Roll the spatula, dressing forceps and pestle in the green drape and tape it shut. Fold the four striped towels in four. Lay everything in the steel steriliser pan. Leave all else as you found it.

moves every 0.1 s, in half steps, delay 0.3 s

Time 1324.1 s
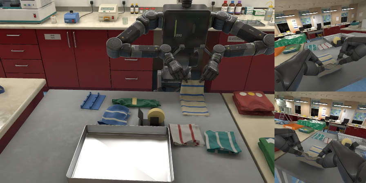C530 R572654544552581474498470405000t515538625i517552626m507545563r490543556l478542551e468618582 L593654543446581476503530595000t516461625i518448626m506455562r490457556l478458551e698613584

R496496475521500500500 L499496474519500499500
R497496473521500500500 L499496474520500498500
R497498473521500500500 L499498474522500499500
R497500473520500498500e505470487 L497498473521500500500
R496502475519500499500 L497502473519500499500
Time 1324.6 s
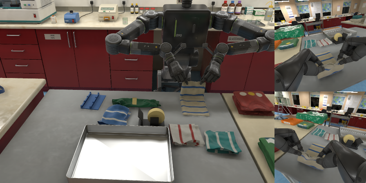C530 R571653538552584488497487401000t515538625i517552626m507545563r490543556l478542551e468611579 L593653537447584490503513599000t516460625i518447626m506455562r490457556l478458551e697606579

R496504475519500499500 L499504474519500499500
R496506475521500500500 L499506474520500498500
R497508473521500500500 L499508474519500499500
R496508470521500500500 L497510473521500500500
R497508473519500499500 L497508473521500500500e480480479
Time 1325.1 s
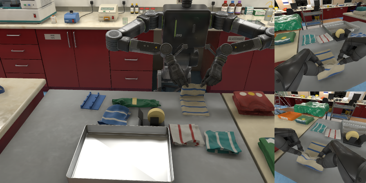C530 R570654532553585502498504400000t515538625i517552626m507545563r490543556l478542551e469604576 L592654531447585505503496600000t516460625i518447626m506455562r490457556l478458551e694601575

R496508470519500499500 L498508471520500498500
R496510470519500499500 L499508469519500499500
R497512468521500500500 L497512468519500499500
R497514468521502500500 L496512467519500499500
R496514467519500499500 L497516466520500498500
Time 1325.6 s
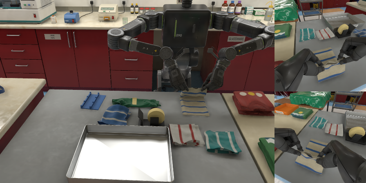C530 R570657524553583519498523403000t514538625i517552626m507545563r490543556l478542551e473601571 L592657523448583521503477597000t516460625i518447626m506455562r490457556l478458551e689597569

R494516466519500499500e527500481 L497516466520498498500
R497518466519500499500e530502480 L498518464519498499500
R498520464519502499500 L498520464519500499500
R498524464519500499500 L499524465519500499500
R499524462521500500500 L498524464519500499500
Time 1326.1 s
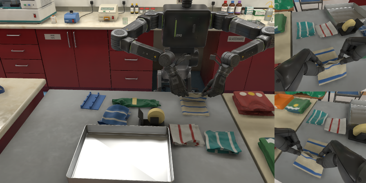C530 R569660517553579531498538408000t514538625i517552626m507545563r490543556l478542551e478601568 L591660516448579534503462592000t516460625i518447626m506455562r490457556l478458551e683597565

R499526462521500500500 L499524462519500499500
R499526462519502499500 L499526462519500499500
R499522465514502499500 L498522467517500498500
R500518472512500500500 L498518471513500498500
R499512478509500501500 L499512478510500499500
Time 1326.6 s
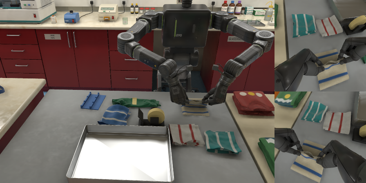C530 R569666508554572545498554416000t514538625i517552626m507545563r490543556l478542551e488605563 L591666507448572547503447585000t516460625i518447626m506455562r490457556l478458551e673602560

R499508486507500500500 L500508484
R500504493 L501504491503498499500
hold
hold
R499498502
